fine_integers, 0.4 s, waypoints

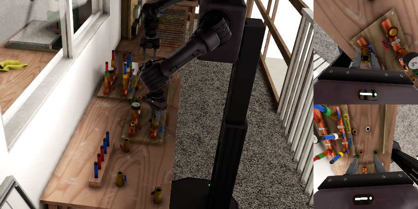R 380 -319 256, 0 0 -100, -100 -1 0, 46. L 294 88 116, 0 0 -100, 77 -64 0, 25. Base. Camera 188 1592 1097, 6 -86 -51, -99 -10 6
37960,-31919,25571,-22271,22147,-24,4620,29416,8807,11564,-28403,-13402,20,2548,0,0,0

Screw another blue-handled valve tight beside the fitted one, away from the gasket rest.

37959,-31836,25595,-22209,22167,59,4620,29546,8856,11642,-31397,18,29,48,0,1,1
